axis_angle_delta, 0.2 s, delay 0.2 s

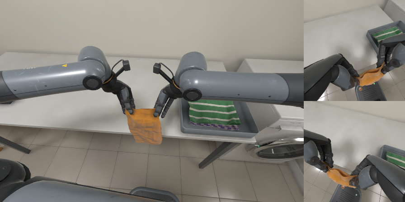R 408 36 1040, -57 35 -74, 81 6 -59, 0, tips 17 38 125, 24 52 125, 6 50 126, -13 47 121. L 406 135 1041, -51 -42 -75, -81 -6 59, 0, tips 16 -36 124, 24 -51 125, 6 -50 125, -13 -47 121. Base. Head 9 52. Camera 125 11 1467, 61 9 -78, 15 -99 0

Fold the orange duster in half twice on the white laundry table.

right position: 3.2 0.2 -1.2; rotation: 0.06 -1.00 -0.02 7.6; thumb: 0.1 1.3 -0.4; index: -0.1 -0.9 -0.3; middle: 0.0 -0.6 -0.3; ring: 0.0 0.0 0.0
left position: 3.2 0.3 -1.3; rotation: 0.11 -0.99 -0.01 7.8; thumb: 0.2 -1.3 -0.4; index: -0.1 0.8 -0.3; middle: 0.0 0.4 -0.2; ring: 0.0 0.0 0.0
base: 0.0 0.0 0.0
